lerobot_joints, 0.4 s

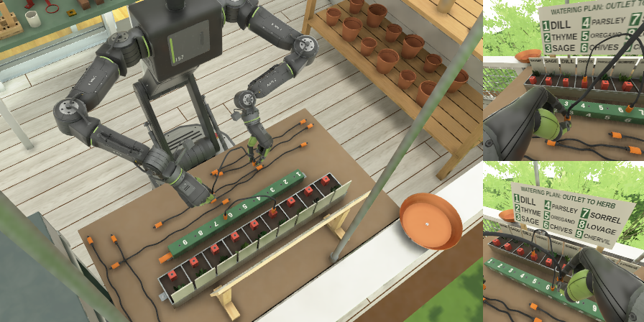R joints 95 57 -101 90 97 -37 38, 586 -216 1021, -2 50 -86, 100 5 1, 1, tips 16 35 124, 16 57 126, 7 45 63, -10 43 56, -22 42 51. L joints 78 27 -99 111 26 -76 135, 516 10 931, 27 -45 -85, -88 -47 -3, 1, tips 15 -35 124, 17 -57 125, 7 -45 63, -10 -43 56, -22 -42 51. Torso joints 443. Base. Camera 1137 -503 2206, -43 31 -85, 55 83 3
{"right_j1.pos": 95.3, "right_j2.pos": 56.7, "right_j3.pos": -100.9, "right_j4.pos": 90.3, "right_j5.pos": 97.1, "right_j6.pos": -36.9, "right_j7.pos": 38.0, "right_grip.pos": 1, "right_thumb_x.pos": 15.6, "right_thumb_y.pos": 35.3, "right_thumb_z.pos": 123.5, "right_index_x.pos": 15.8, "right_index_y.pos": 57.3, "right_index_z.pos": 125.6, "right_middle_x.pos": 6.7, "right_middle_y.pos": 45.0, "right_middle_z.pos": 62.5, "right_ring_x.pos": -10.2, "right_ring_y.pos": 42.6, "right_ring_z.pos": 56.1, "right_little_x.pos": -21.9, "right_little_y.pos": 41.8, "right_little_z.pos": 50.8, "left_j1.pos": 78.4, "left_j2.pos": 27.3, "left_j3.pos": -98.9, "left_j4.pos": 111.2, "left_j5.pos": 25.9, "left_j6.pos": -76.4, "left_j7.pos": 134.8, "left_grip.pos": 1, "left_thumb_x.pos": 14.9, "left_thumb_y.pos": -34.9, "left_thumb_z.pos": 123.8, "left_index_x.pos": 16.6, "left_index_y.pos": -56.9, "left_index_z.pos": 124.9, "left_middle_x.pos": 6.7, "left_middle_y.pos": -44.7, "left_middle_z.pos": 62.8, "left_ring_x.pos": -10.4, "left_ring_y.pos": -43.4, "left_ring_z.pos": 55.6, "left_little_x.pos": -22.0, "left_little_y.pos": -41.6, "left_little_z.pos": 51.0, "t1.pos": 442.7, "forward.pos": 0.0, "left.pos": 0.0, "turn_left.pos": 0.0}

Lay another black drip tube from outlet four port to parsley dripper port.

{"right_j1.pos": 86.4, "right_j2.pos": 46.4, "right_j3.pos": -93.3, "right_j4.pos": 70.0, "right_j5.pos": 114.9, "right_j6.pos": -36.5, "right_j7.pos": 18.8, "right_grip.pos": 0, "right_thumb_x.pos": 19.3, "right_thumb_y.pos": 61.6, "right_thumb_z.pos": 112.0, "right_index_x.pos": 21.2, "right_index_y.pos": 29.3, "right_index_z.pos": 112.1, "right_middle_x.pos": 6.6, "right_middle_y.pos": 44.6, "right_middle_z.pos": 62.8, "right_ring_x.pos": -10.3, "right_ring_y.pos": 42.9, "right_ring_z.pos": 56.0, "right_little_x.pos": -21.2, "right_little_y.pos": 41.0, "right_little_z.pos": 51.4, "left_j1.pos": 75.3, "left_j2.pos": 18.8, "left_j3.pos": -96.8, "left_j4.pos": 97.6, "left_j5.pos": 22.6, "left_j6.pos": -71.9, "left_j7.pos": 138.9, "left_grip.pos": 0, "left_thumb_x.pos": 18.9, "left_thumb_y.pos": -62.5, "left_thumb_z.pos": 111.8, "left_index_x.pos": 21.4, "left_index_y.pos": -31.3, "left_index_z.pos": 112.2, "left_middle_x.pos": 6.7, "left_middle_y.pos": -44.7, "left_middle_z.pos": 63.1, "left_ring_x.pos": -10.2, "left_ring_y.pos": -42.8, "left_ring_z.pos": 55.5, "left_little_x.pos": -21.5, "left_little_y.pos": -41.5, "left_little_z.pos": 51.0, "t1.pos": 442.8, "forward.pos": -0.1, "left.pos": -0.1, "turn_left.pos": 0.0}
